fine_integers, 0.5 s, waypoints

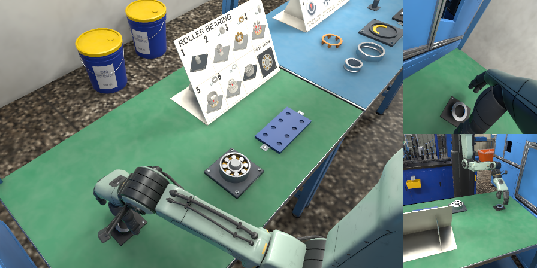R 525 196 82, 0 0 -100, 100 9 0, 102, tips 19 -4 149, 31 117 150, 8 117 150, -14 49 79. Camera 108 288 818, 50 -43 -76, -64 -77 1
52470,19575,8230,21192,23160,13,10215,1942,-432,14888,3101,11690,14974,806,11696,14974,-1379,4856,7931

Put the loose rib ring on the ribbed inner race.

52567,19396,6964,21194,23179,50,9474,1942,18,14888,3101,11090,14974,806,11146,14973,-1378,4840,7854
